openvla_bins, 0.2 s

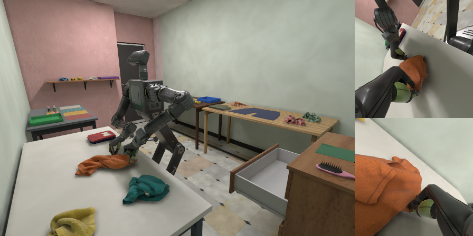R -443 261 1225, -12 97 21, -87 0 -49, 0, tips 14 44 125, 22 50 125, 2 48 126, -13 47 122, -28 49 110. L -285 261 1053, -23 97 8, 59 21 -78, 0, tips 15 -41 125, 16 -56 127, 6 -45 63, -10 -43 56, -22 -42 51. Base. Camera 1370, -2 -96 -27

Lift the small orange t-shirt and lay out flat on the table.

126 126 130 127 127 129 0 128 128 128 128 128 128 128 128 128 128 128 128 128 128 128 127 127 128 128 128 128 0 128 128 128 128 128 128 128 128 128 128 128 128 128 128 128 128 128 128
